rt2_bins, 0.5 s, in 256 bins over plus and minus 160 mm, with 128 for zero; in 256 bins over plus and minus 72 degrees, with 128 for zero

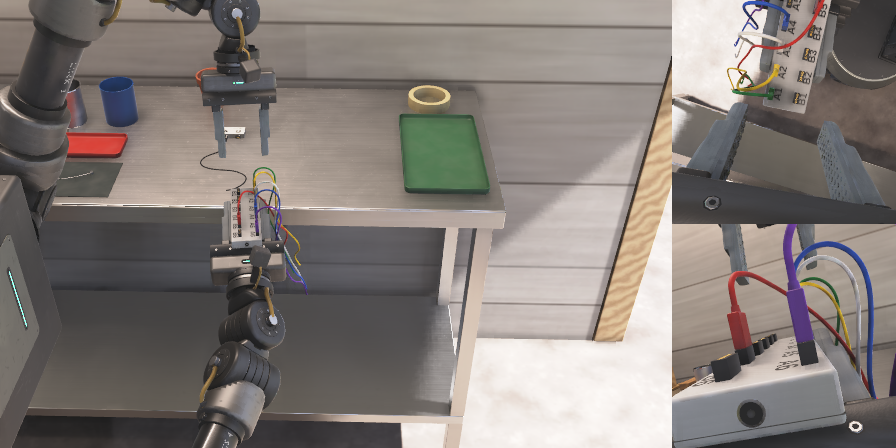R 382 363 166, -12 92 37, 99 13 0, 44. L 378 417 246, 4 -29 -96, -99 -13 0, 55. Camera 543 -637 896, -1 80 -60, 100 2 0

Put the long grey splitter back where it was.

0 128 128 128 128 128 128 174 127 119 85 124 128 128 128
